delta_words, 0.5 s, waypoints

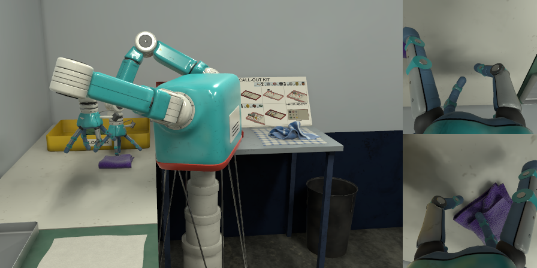R -360 541 1695, 1 100 -1, 5 -1 -100, 36, tips 0 -25 123, 96 0 109, 0 24 123, -96 0 109. L -374 412 1342, 0 100 0, 76 0 -65, 25, tips 0 19 123, 95 0 110, 0 -19 123, -96 0 109. Base. Camera 573, 0 26 97, 100 0 0

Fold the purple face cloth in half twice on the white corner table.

R right 21 up 66 near 10 tipaway 0t500500500i499500500r500500500 L right 0 close 1t500500500i502500498m500500499r500500500
